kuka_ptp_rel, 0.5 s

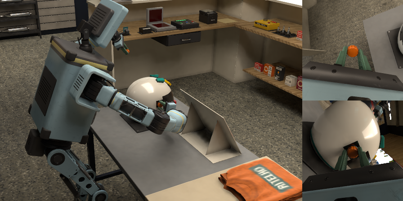R joints 81 35 -85 74 -5 54 164, 523 -47 160, -3 100 1, 19 0 98, 30. L joints 78 71 -30 117 -118 94 1, 519 442 366, 60 15 -79, -36 -82 -44, 30. Torso joints 437. Base. Camera -471 -1832 1139, 42 80 -42, 89 -46 0

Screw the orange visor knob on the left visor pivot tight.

R: PTP_REL {A1 -0.11, A2 0.09, A3 0.40, A4 0.20, A5 -0.77, A6 -0.25, A7 -1.80}
R: GRIP(45.1)
L: GRIP(17.1)
